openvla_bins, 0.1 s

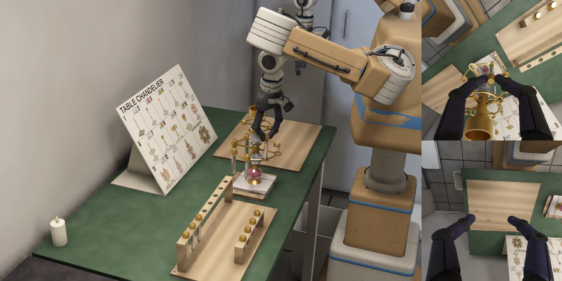R 308 -248 1964, 0 89 46, -36 43 -83, 60, tips 0 -39 146, 0 38 147. L 158 -14 1635, -3 86 51, -79 29 -54, 11, tips 0 13 146, 0 -15 146. Base. Camera 934, 0 -89 -45

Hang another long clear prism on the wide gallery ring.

128 128 128 128 128 128 123 128 128 128 128 128 128 128 136 132 128 128 128 0 128 128 128 128 128 128 128 128 128
